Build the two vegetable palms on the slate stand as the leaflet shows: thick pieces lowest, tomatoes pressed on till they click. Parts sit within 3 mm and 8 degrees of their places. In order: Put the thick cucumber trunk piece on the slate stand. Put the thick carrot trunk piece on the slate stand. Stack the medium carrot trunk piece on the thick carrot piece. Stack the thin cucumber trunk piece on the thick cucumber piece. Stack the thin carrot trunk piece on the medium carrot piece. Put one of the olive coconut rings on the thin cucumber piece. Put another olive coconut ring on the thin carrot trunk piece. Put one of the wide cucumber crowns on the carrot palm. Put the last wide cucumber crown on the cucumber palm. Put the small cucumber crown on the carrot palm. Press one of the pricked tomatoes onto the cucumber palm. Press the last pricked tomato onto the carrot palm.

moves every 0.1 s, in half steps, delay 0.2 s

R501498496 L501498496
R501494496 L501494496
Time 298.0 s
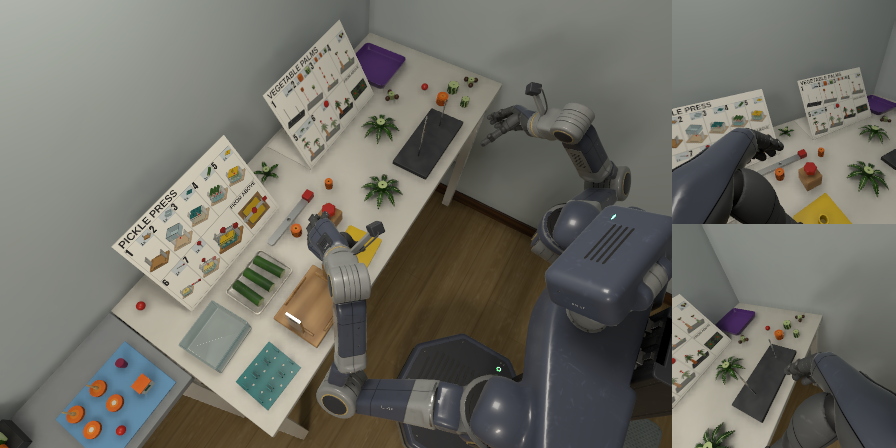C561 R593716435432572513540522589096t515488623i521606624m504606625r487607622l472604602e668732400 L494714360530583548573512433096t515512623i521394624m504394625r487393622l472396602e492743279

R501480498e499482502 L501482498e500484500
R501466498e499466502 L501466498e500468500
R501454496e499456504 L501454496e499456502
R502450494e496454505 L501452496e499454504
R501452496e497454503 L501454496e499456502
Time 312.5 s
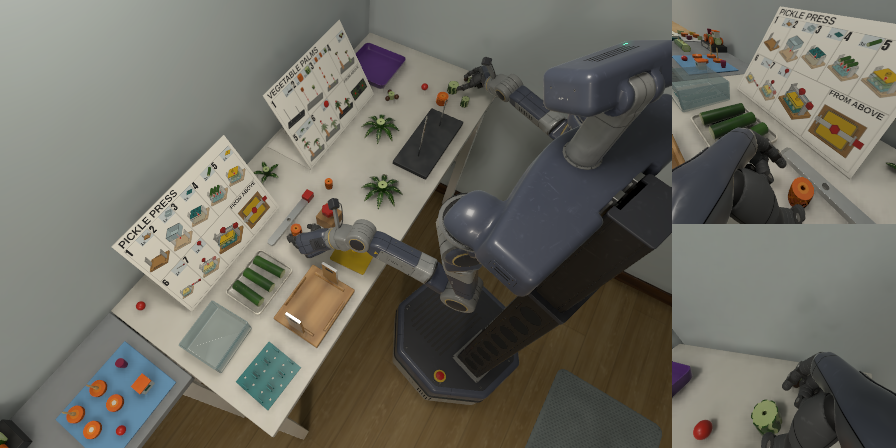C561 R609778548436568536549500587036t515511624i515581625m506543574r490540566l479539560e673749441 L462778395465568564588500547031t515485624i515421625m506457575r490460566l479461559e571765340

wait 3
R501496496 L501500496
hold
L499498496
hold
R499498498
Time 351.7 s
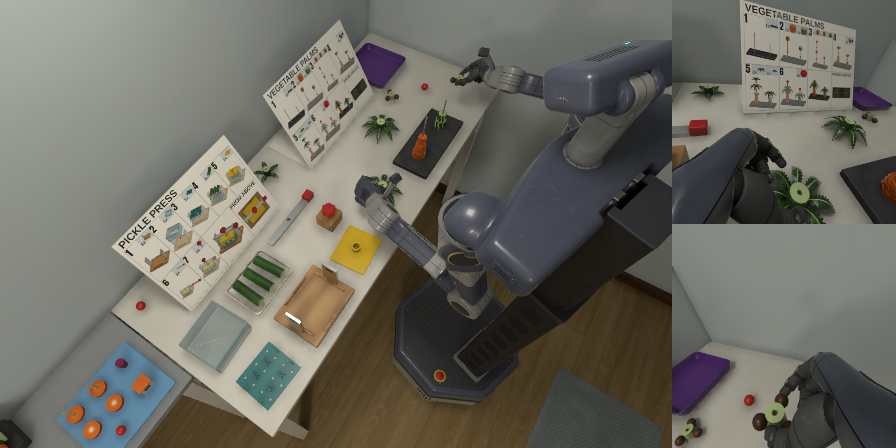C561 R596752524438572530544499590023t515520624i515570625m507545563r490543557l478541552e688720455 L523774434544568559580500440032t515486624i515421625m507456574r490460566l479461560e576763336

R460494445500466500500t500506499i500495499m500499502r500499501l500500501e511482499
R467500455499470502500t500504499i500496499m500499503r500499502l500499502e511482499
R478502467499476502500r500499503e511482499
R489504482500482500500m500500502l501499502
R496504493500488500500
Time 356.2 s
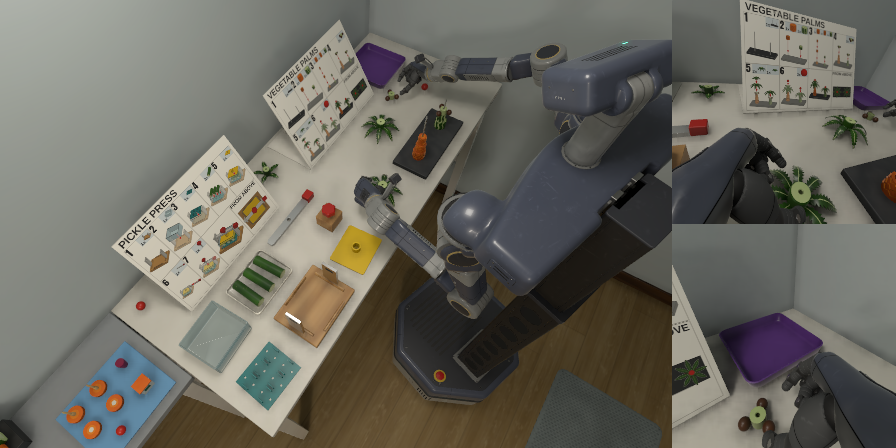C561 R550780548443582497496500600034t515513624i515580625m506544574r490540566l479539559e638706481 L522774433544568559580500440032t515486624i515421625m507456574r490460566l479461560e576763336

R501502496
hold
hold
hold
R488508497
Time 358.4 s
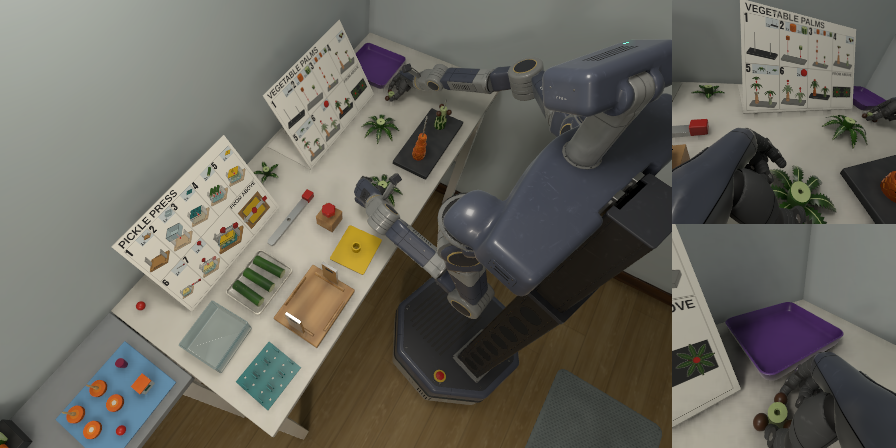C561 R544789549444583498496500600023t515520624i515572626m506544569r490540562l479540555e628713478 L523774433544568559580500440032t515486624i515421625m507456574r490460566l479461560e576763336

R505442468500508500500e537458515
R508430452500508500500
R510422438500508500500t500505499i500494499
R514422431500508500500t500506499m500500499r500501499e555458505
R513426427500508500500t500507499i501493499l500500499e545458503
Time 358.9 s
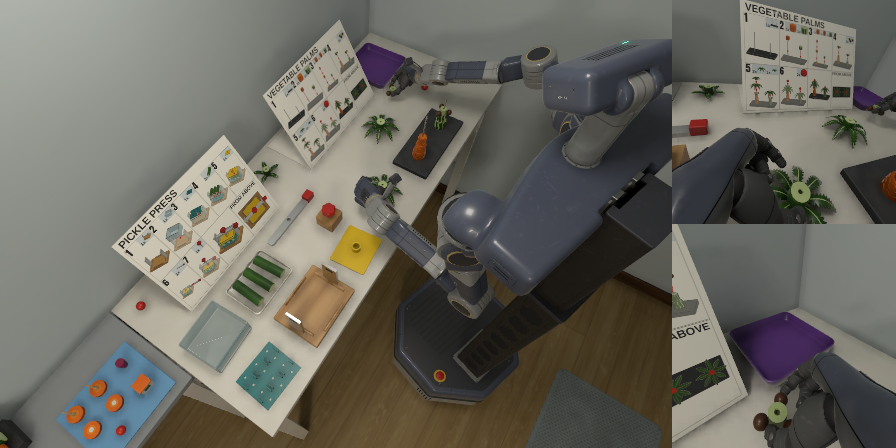C561 R545775541444583501501500600023t515520624i515572626m506544568r490541560l479540554e640703481 L523774433544568559580500440032t515486624i515421625m507456574r490460566l479461560e576763336

R513432425500506500500t500508499i501492498m500500498r500501498l500501499e533462501
R514434423498506499500m500500497r500501498l500501498e534460499
R515436421498506499500t501508499r499501498e525462499
R515438419498504499500t501509499m500501498r499501498l500501498e524466497
R518440418498504499500e516466496
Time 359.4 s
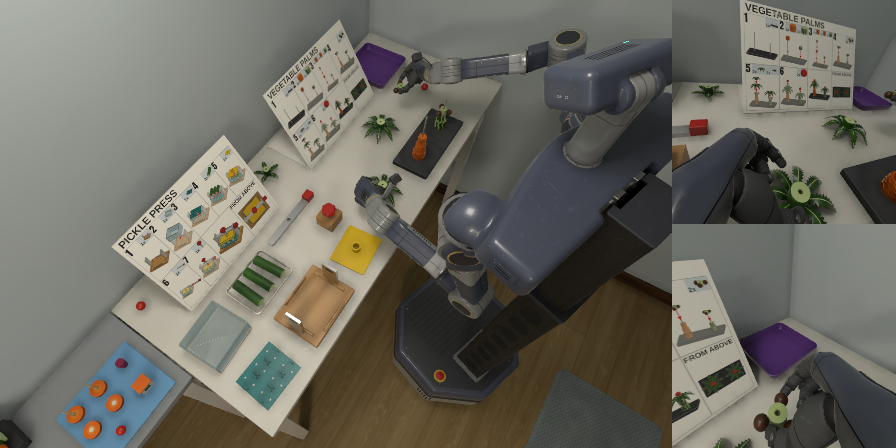C561 R549756522444583506509499600022t515520624i515571625m507544565r490542558l478541553e651692481 L523775433544568559580500440032t515486624i515421625m507456574r490460566l479461560e576763336

R519444414498504499500e516464496
R519450412498504499500e509468496
R520454410e501474496
R522460409498502499500e497476497
R525466407498504499500e492474498
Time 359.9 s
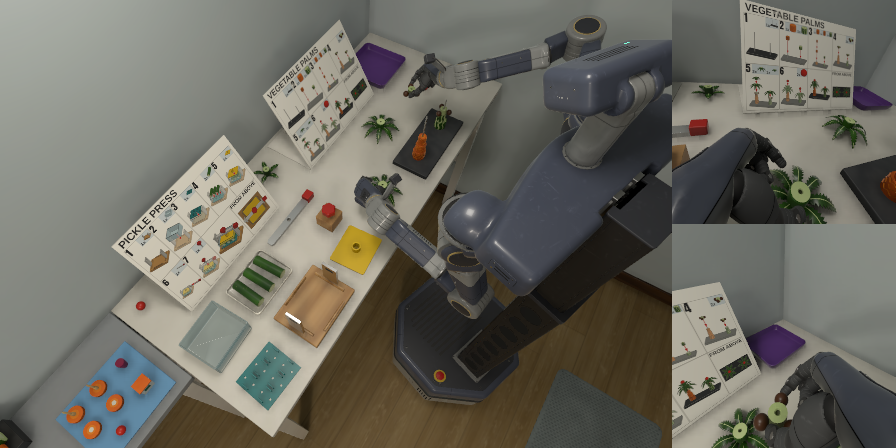C561 R554740499444582508513499599022t515521624i515571625m506545564r490543557l478542551e655683480 L523774433544568559580500440032t515486624i515421625m507456574r490460566l479461560e576763336

R526478412e486480498
R523490419499502498500
R517502440499504498500
R511510464
R505508483t501507499i501493499m500500499r500500499
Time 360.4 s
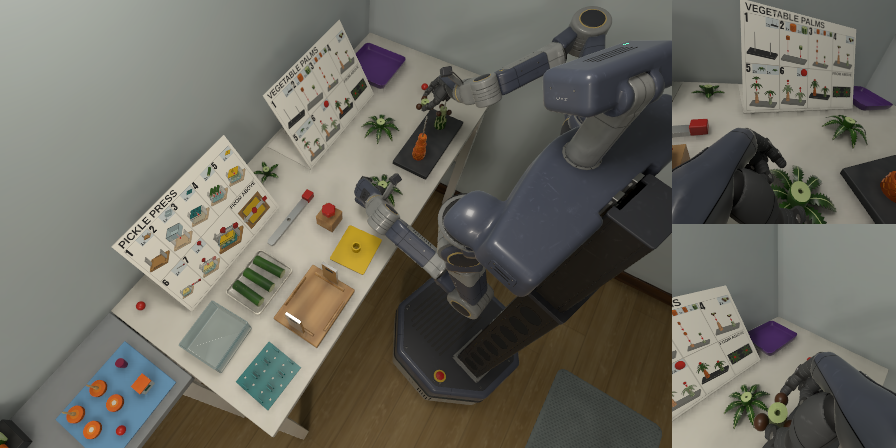C561 R560733478444582510516499599022t515521624i515571625m506545564r490543557l478542551e652679480 L523774433544568559580500440032t515486624i515421625m507456574r490460566l479461560e576763336

Rt501504499i501496500m500500501r500500501l501499501
R501500496m500499502r500499502l501499502
Rm500499503r500499503l501499503
Rm500499503
hold
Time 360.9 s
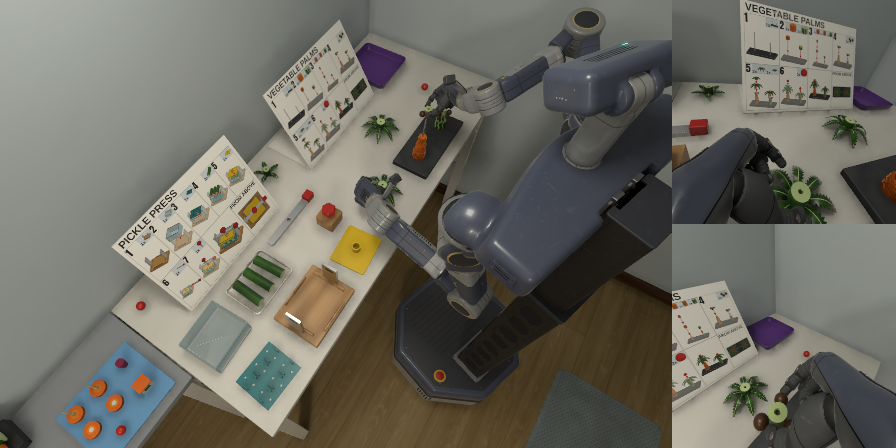C561 R561735474445583510517500599023t515520624i515572626m506544565r490542558l479541552e650680480 L523774433544568559580500440032t515486624i515421625m507456574r490460566l479461560e576763336

R501504498 L503504503
R501512498 L511512512
R499518498 L516522517
R499522498e491508502 L517528520
R501534496e489514501 L513528514t500495500i500505500
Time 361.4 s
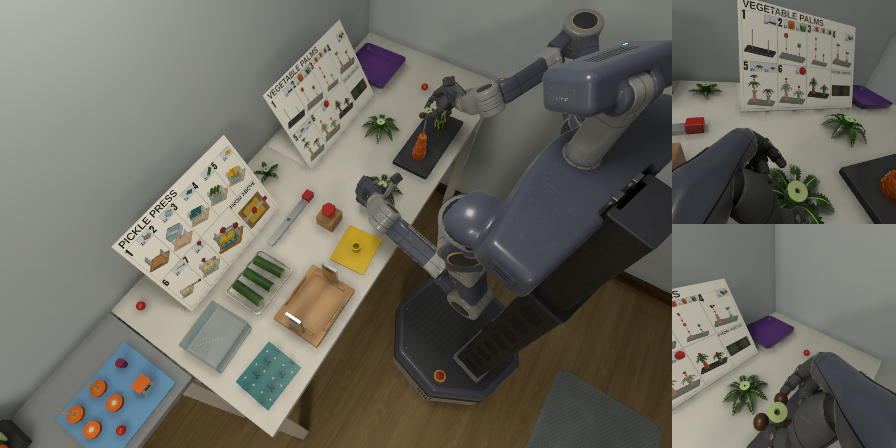C561 R561737474445583510517500599022t515520624i515572626m506544567r490542560l479541554e650681481 L524776435544568559580500440032t515486624i515421625m507456574r490460566l479461560e576763336

R501550498e489528503 L507522506
R501564498e493554504 L502514501t500495500i500505500
R501572498e500582500 Lt500496500i500505500
R501566498e508592494 Lt500496500i500505500
R501546498e510568493 Lt500496500i500505500
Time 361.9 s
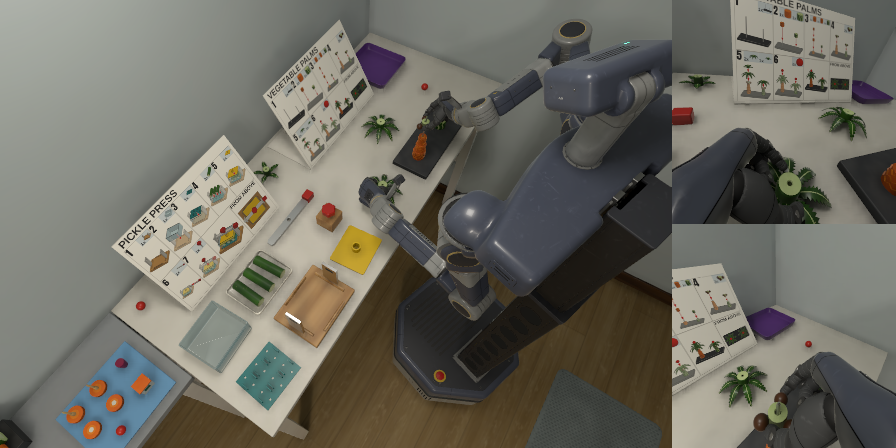C561 R561752474445583509517500599022t515520624i515572626m506544567r490542560l479541554e648693482 L526783438544568559580500440024t515481625i515427625m507456574r490460566l479461560e577763335

R501526496t500502500i500498500e502534494 Lt500496500i500505500
R501510498t500501500i500499500e499510498 Lt500495500i500505500
R501502498t500498500i500501500e498500499 Li500503500
Rt500497500i500503500 Lt500496499i501504499l500500499
Rt500496500i500504500 Lt500492498i501509498m500500497r500500497l500500498
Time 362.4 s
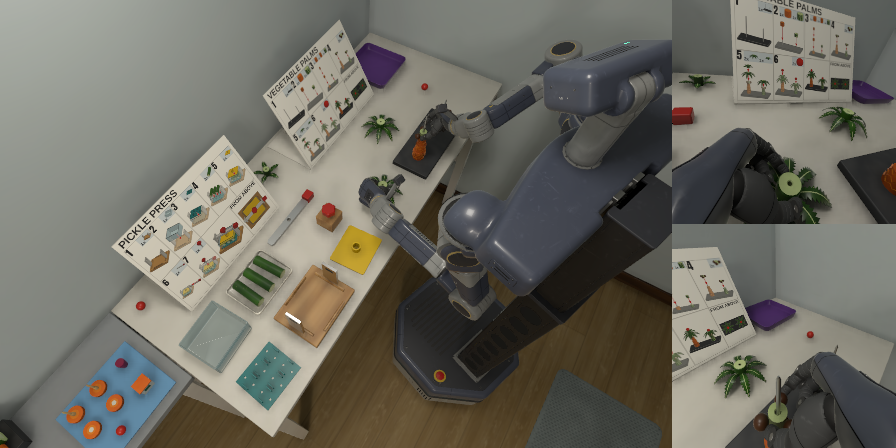C561 R561759474445583510517500599023t515520624i515572626m506544567r490542560l479541554e649703481 L526782438544568559580500440017t515476625i515432626m507456574r490460566l479461560e577763335

Rt500492500i500509500m500500502r500499502l500499501 Ll501500497
Rt500494500m500500504r500498503 Lt500491498i501510498m500500497r500500497
Rm500500505r500498503l500500502 Lm500500497r500500497l501499497
Rm500500504r500499503l500500502 Lm500500497r500500497
R505492497t500499500m500500503 Lt501491498m500500497r500500497l500500498
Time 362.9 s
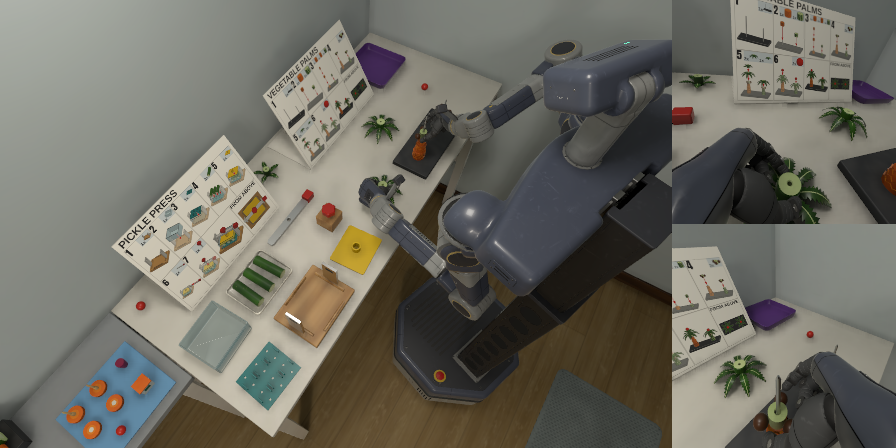C561 R561760474445583510517500599036t515512624i515582626m506543570r490540562l478540555e649703481 L526782438544568559580500440016t515476624i515433626m507456571r490460563l479461557e577763335

R514480496r500500502l500500502 Lm500500497r500500497l500500498
R519474499501494502500t500503500i500499500r500501502l501499503 L501494496
R519476506501484504500t500508500i500495500m500500499r500501500l501499501 L501484496m500500497r500499498l500499498
R518480516500476506500t500501500i500499500m500500501r500500501l501499502e579458485 L502468499
R516482530500470508500t500505500i500495500m500500499r500500499l501500500e587456473 L503446503500504500500m500500497r499499498l500499498
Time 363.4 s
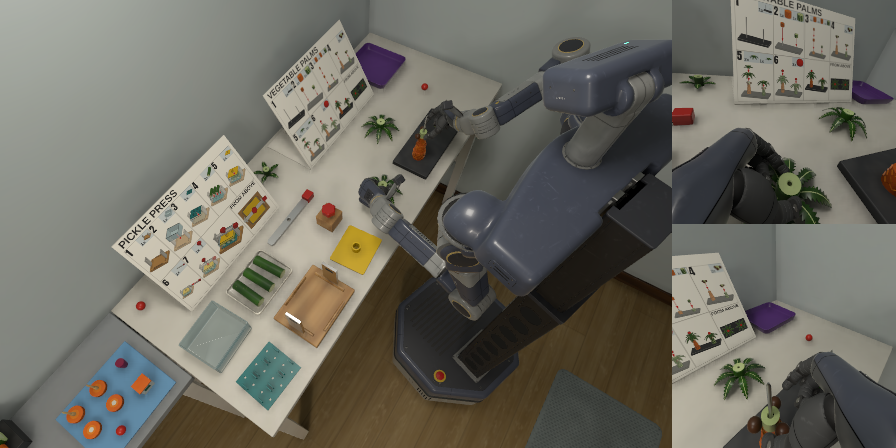C561 R564755474443582507512500599033t515514624i515581626m506543574r490540565l479539559e657699480 L526781438544568559580500440016t515475624i515434626m507456566r491460558l479460553e577763335

R509490540499468510500t500499500i500500499m500500501r500500501l500500501e584458470 L502426507500508500500
R499496548499466510500t500499500 L504412514500510500500
R487504552499466510500 L509406519501510498500m500499499r500498499l500499499
R478512556499466510500i500501500 L514406525501510498500
R469518558498466508500e476470510 L518408530501510498500
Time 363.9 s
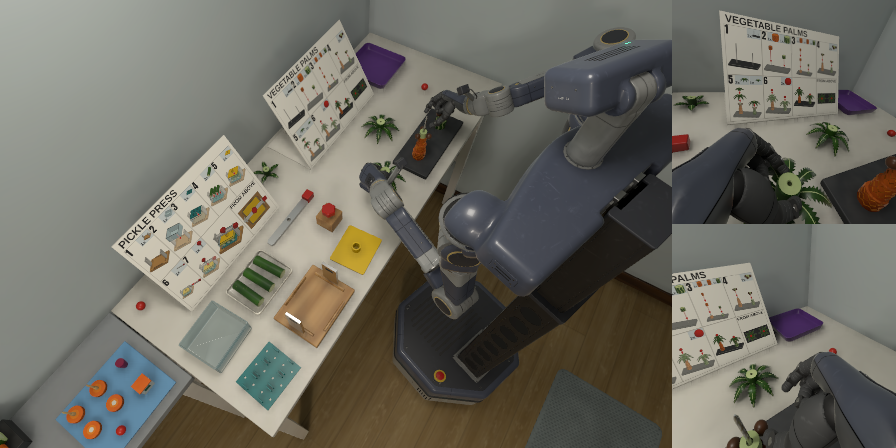C561 R565753485437577488481500598031t515515624i515579625m506543574r490540566l479539560e675688473 L528761441547568556576500435016t515475624i515434626m507456563r490458556l478459551e560766338

R460524559498466508500e448466522 L523412536502512501500
R450530556498466508500 L528416539502512501500
R445534553498466506500 L533418543501512498500
R441534552499466504500 L540424547501512498500
R438536549499466504500 L550434552501512498500
